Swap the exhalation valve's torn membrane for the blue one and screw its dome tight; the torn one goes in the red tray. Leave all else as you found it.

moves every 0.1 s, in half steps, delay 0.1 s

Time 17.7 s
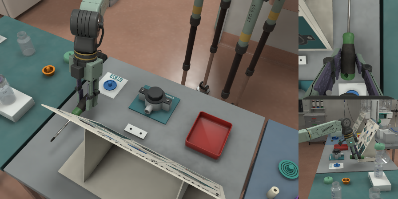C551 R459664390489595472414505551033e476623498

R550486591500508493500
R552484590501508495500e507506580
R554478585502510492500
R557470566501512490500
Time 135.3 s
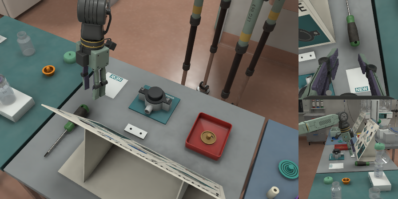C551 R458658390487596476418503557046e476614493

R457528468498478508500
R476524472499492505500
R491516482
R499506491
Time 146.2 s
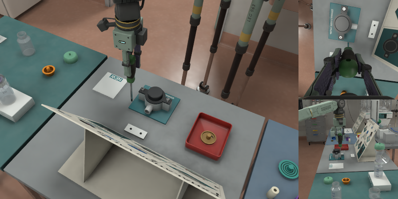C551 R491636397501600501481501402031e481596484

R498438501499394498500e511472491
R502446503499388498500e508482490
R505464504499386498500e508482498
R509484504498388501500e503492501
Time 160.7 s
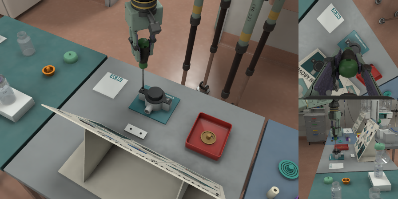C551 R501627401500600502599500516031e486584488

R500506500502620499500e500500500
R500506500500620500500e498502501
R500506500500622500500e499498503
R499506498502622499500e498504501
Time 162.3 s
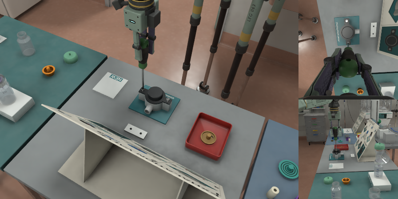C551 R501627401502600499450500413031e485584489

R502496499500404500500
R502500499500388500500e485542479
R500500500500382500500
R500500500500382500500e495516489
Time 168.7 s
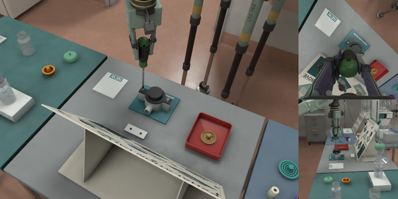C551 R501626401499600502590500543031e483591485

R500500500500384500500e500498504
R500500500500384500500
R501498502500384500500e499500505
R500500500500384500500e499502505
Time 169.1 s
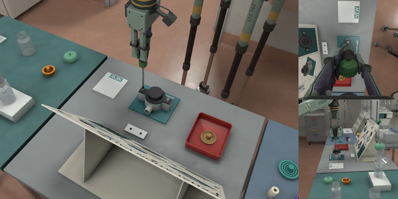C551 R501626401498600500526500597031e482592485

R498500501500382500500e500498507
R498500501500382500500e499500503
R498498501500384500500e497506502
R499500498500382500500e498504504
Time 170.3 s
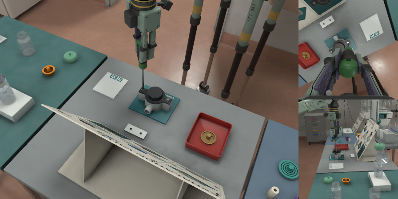C551 R501628401498600499465500594031e483589488

R502504499500620500500
R500506500502622499500e510476501
R500506500502622499500e505490497
R502506499500620500500e502498496
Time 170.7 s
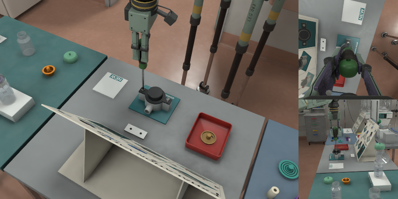C551 R501628401498600501550500587031e485584488

R500506500500622500500e501500497
R500506500502620499500e499502498
R499506498502620499500e499502498
R500506500502620499500e496508498
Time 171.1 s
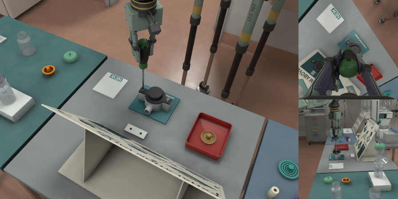C551 R501628401500600502599500517031e486584488

R500504500500622500500e500500500
R500504500500622500500e498504501
R499506498502622499500e500500500
R499506498502618499500e496508498
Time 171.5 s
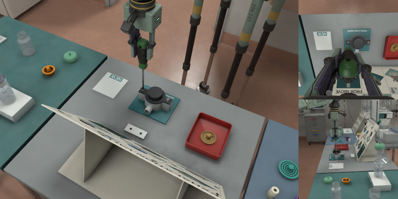C551 R501628401501600501575500434031e485584488

R500506500500620500500e500498504
R500504500500622500500e498504504
R500504500500620500500e499502505
R499504498502620499500e498504504
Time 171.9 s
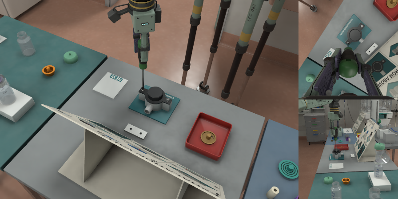C551 R501628401502600500497500400031e485584489

R500504500500614500500e497506502
R500504500500572500500
hold
R500504500500506500500
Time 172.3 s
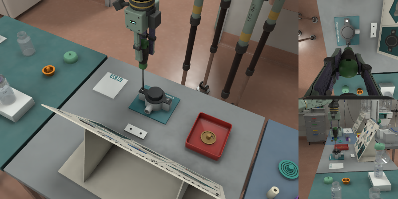C551 R501628401502600499446500416031e485585489

hold
hold
R499496498502494499500
R499490498502482499500
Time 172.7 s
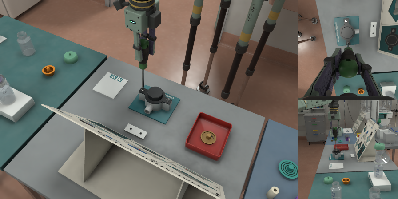C551 R501628401502600499447500415031e485584489

R500490500500444500500
R501496502498404501500
R500500500500384500500
R502500499500384500500
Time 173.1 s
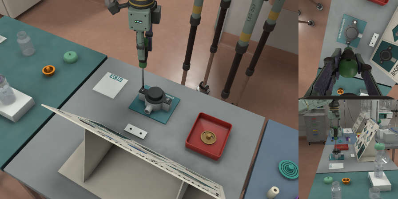C551 R501627401502600500504500400031e483589487

R502498499500382500500e494518487
R501500502500382500500e498510492
R500500500500380500500e502496499
R500500500500382500500e502498499
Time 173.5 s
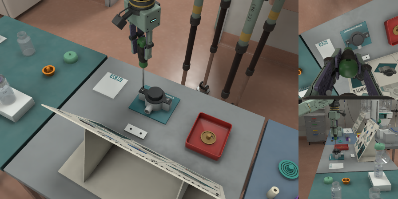C551 R501627401501600502579500438031e482592485

R500498500498380501500e501500497
R500500500498382501500e500500500
R501500502500382500500
R501500502500382500500e501498502
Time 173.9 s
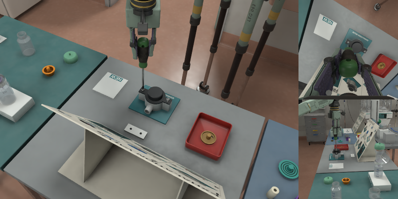C551 R501626401499600502598500521031e482593484

R500500500500382500500e500496504
R498498501500384500500e501492506
R500500500500382500500
R500500500500384500500e500498504
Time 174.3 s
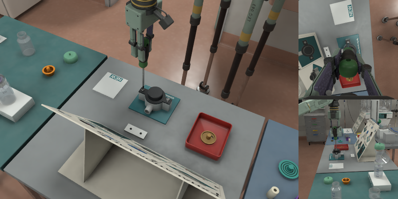C551 R501626401498600501546500589031e482592485

R500500500500384500500e500498504
R498498501500382500500e500498507
R498500501500382500500e497506507
R498500501500382500500e498506504
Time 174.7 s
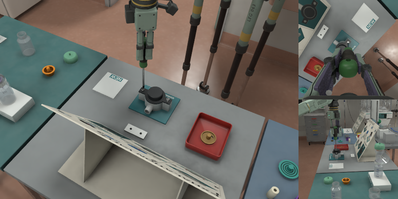C551 R501626402498600499462500592031e482592486

R500500500500382500500e499500505
R499500498500390500500
R499508498500430500500
R500514500500484500500
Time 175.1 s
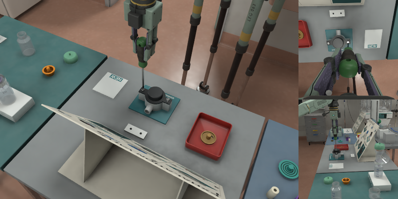C551 R501627401499600498410500543031e481595486

R501510502500546500500
R501506502500594500500
R500506500500614500500
R500506500502620499500
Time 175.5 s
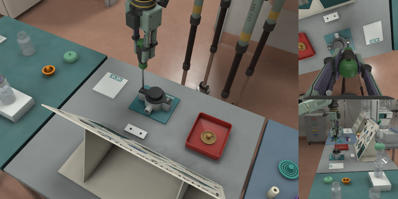C551 R501628402498600498446501584031e482591488

R500506500502620499500e512470504
R502506499502622499500
R502506499501620502500e510478501
R500506500500620500500e506490499
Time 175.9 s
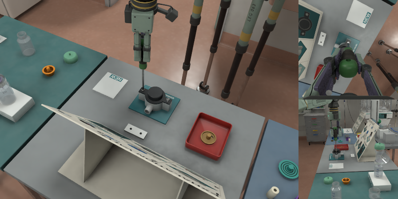C551 R501628401498600500530500595031e485584488

R500506500502620499500e500504496
R500506500502620499500e500502496
R500506500502620499500e498504497
R500506500502622499500e502498499
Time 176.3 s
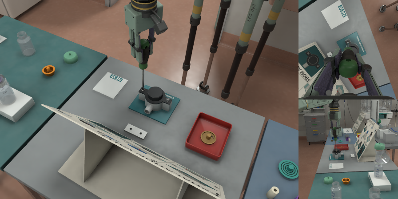C551 R501628401499600501588500547031e485584488

R500504500502620499500e499504498
R500506500502620499500e500500500
R500506500502618499500e498502501
R500506500502622499500e499500503
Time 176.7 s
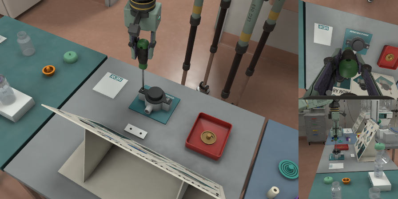C551 R501628401501600501588500453031e485584488

R500506500502622499500e496508500
R500506500502622499500e499500503
R500506500502622499500e498504504
R500506500502620499500e499502505
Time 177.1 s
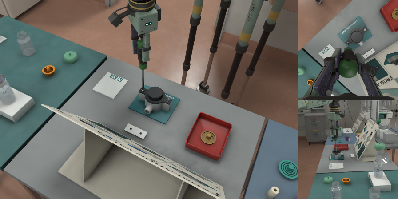C551 R501628401502600500529500404031e485584488

R500506500502620499500e498506504
R500506500500612500500e497508502
R500504500500574500500
hold
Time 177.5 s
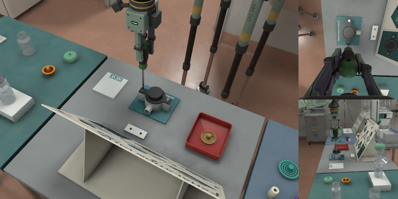C551 R501628401501600499448500415031e485585489

R499504498502506499500
hold
R500504500
R501504502500500500500
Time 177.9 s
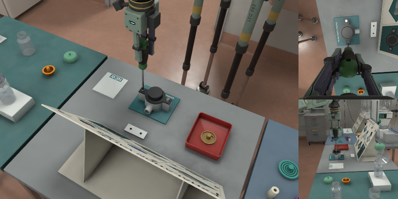C551 R501628401502600499446500416031e485584489

R500496500500496500500
R500490500500482500500
R500490500500444500500
R500496500500406500500
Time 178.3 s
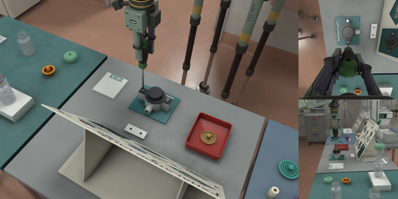C551 R501627401502600499455500411031e485585489

R502500499500386500500
R502500499500382500500e486542481
R500500500500384500500e494520487
R500500500500382500500e499506494
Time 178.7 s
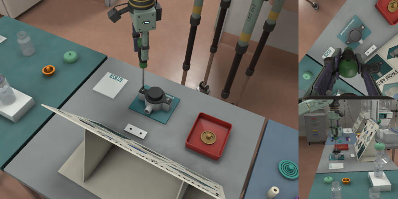C551 R501627401502600501546500411031e482592485

R501498502500382500500e503492501
R501500502498380501500e501498497
R500500500498384501500e501500497
R500500500500382500500e502498499
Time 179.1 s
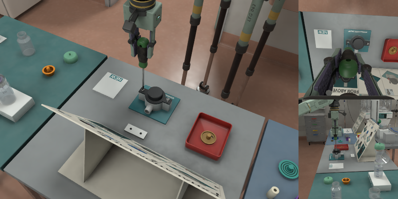C551 R501627401500600502598500478031e482592485

R501500502500382500500
R501500502500382500500e501496502
R500500500500382500500e501496502
R500498500500382500500e501492506
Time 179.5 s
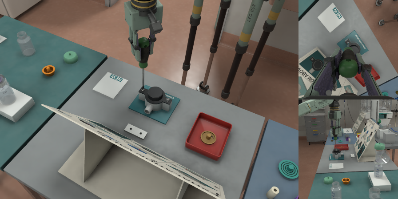C551 R501627401499600502579500561031e482592485

R500500500500382500500
R498500501500382500500e500496507
R500500500500382500500
R498498501500382500500e500498507
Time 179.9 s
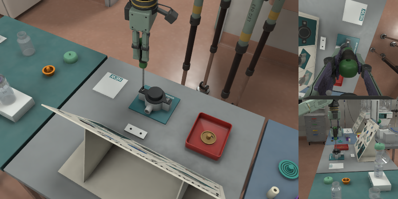C551 R501627402498600500504500600031e482592485

R500500500500382500500e500500507
R498500501500382500500e498504504
R499500498500380500500e499502505
R499500498500390500500
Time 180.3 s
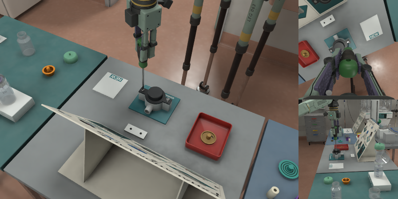C551 R501627401499600499426500567031e482593486

R500506500500430500500
R500514500500482500500
R500512500500542500500
R500506500500588500500
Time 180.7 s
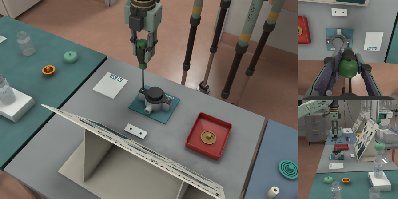C551 R501628401499600498415500553031e481594486

R500506500500610500500
R500506500500614500500
R500506500500614500500e510472505
R500506500500614500500
